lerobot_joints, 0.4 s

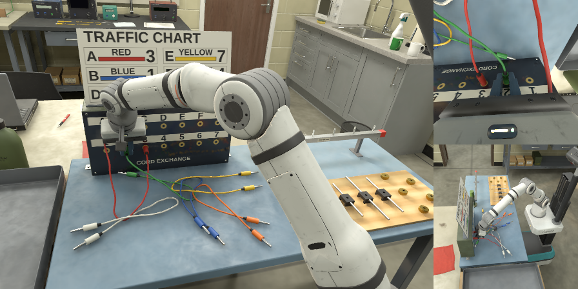R joints -31 38 74 -18 51 44, 688 316 960, 39 -4 -92, 8 100 -1, 13. Torso joints 407. Base. Camera -108 362 1464, 79 -33 -52, -34 -94 8
{"j1.pos": -30.9, "j2.pos": 38.1, "j3.pos": 74.1, "j4.pos": -17.7, "j5.pos": 50.5, "j6.pos": 44.4, "grip.pos": 12, "t1.pos": 407.1, "forward.pos": 0.0, "left.pos": 0.0, "turn_left.pos": 0.0}

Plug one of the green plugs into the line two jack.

{"j1.pos": -30.6, "j2.pos": 38.6, "j3.pos": 73.0, "j4.pos": -16.6, "j5.pos": 51.7, "j6.pos": 43.5, "grip.pos": 0, "t1.pos": 407.1, "forward.pos": -0.1, "left.pos": 0.0, "turn_left.pos": 0.0}
